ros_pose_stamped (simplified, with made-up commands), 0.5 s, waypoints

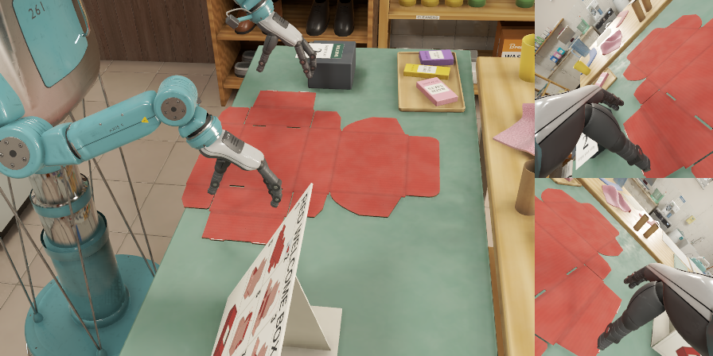R 555 -233 948, -7 0 -100, 100 1 -7, 96, tips 15 -12 123, 21 106 124, 4 106 125. L 549 215 954, -7 0 -100, -100 -1 7, 96, tips 15 12 123, 21 -106 124, 4 -106 125. Base. Camera 836 -1095 1690, -21 76 -62, 98 20 -7
right_pose: {position: {x: 0.5551, y: -0.2328, z: 0.9482}, orientation: {x: -0.704, y: -0.709, z: 0.025, w: 0.026}}
right_gripper: {position: 0.0960}
right_thumb: {thumb_x: 0.0150, thumb_y: -0.0121, thumb_z: 0.1231}
right_index: {index_x: 0.0212, index_y: 0.1057, index_z: 0.1242}
right_middle: {middle_x: 0.0040, middle_y: 0.1063, middle_z: 0.1253}
left_pose: {position: {x: 0.5488, y: 0.2151, z: 0.9535}, orientation: {x: 0.709, y: -0.704, z: -0.026, w: 0.026}}
left_gripper: {position: 0.0960}
left_thumb: {thumb_x: 0.0152, thumb_y: 0.0120, thumb_z: 0.1231}
left_index: {index_x: 0.0212, index_y: -0.1057, index_z: 0.1242}
left_middle: {middle_x: 0.0041, middle_y: -0.1062, middle_z: 0.1253}
base: {forward: 0.0000, left: 0.0000, turn_left: 0.000}

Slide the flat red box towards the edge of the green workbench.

right_pose: {position: {x: 0.5723, y: -0.2285, z: 0.9397}, orientation: {x: -0.704, y: -0.709, z: 0.025, w: 0.026}}
right_thumb: {thumb_x: 0.0150, thumb_y: -0.0120, thumb_z: 0.1231}
right_index: {index_x: 0.0212, index_y: 0.1056, index_z: 0.1243}
left_pose: {position: {x: 0.5684, y: 0.2312, z: 0.9386}, orientation: {x: 0.709, y: -0.704, z: -0.026, w: 0.026}}
base: {forward: -0.0001, left: 0.0000, turn_left: 0.000}
